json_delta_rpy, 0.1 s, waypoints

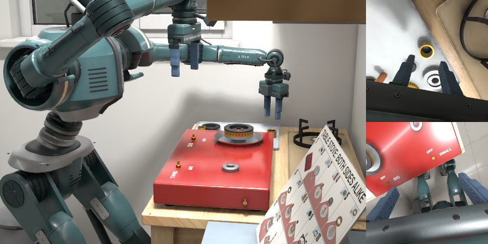R 352 26 350, 0 0 -100, 0 -100 0, 110. L 426 617 91, -1 0 -100, 86 -51 -1, 45. Base. Camera 986 -1323 602, -42 87 -26, 90 43 -1

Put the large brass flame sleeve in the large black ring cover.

{"left": {"position": {"x": -0.3, "y": 1.2, "z": -28.1}, "rotation": {"roll": 0.4, "pitch": -0.4, "yaw": -0.1}}}
